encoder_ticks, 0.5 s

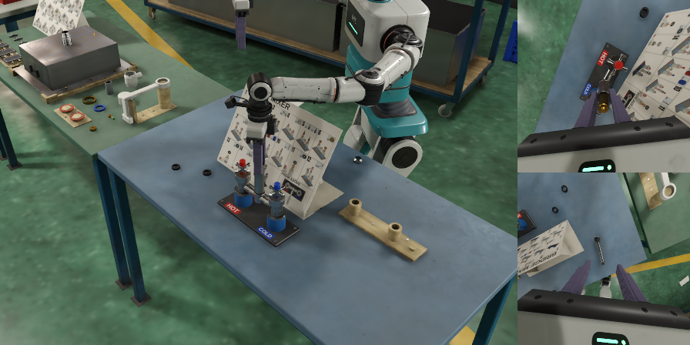R joints 111 5 -87 53 -76 106 -130, 538 -41 344, 0 0 -100, 0 -100 0, 62. L joints 95 53 -88 55 -91 96 162, 550 490 194, 0 1 -100, -34 -94 -1, 29. Torso joints 377. Base. Camera 739 1784 1168, -11 -79 -61, -99 14 0
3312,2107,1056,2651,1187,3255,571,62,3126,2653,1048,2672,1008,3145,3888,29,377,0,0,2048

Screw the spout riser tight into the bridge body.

3317,2104,1057,2641,1189,3261,567,62,3153,2655,1009,2677,1032,3137,3316,18,372,0,0,2048
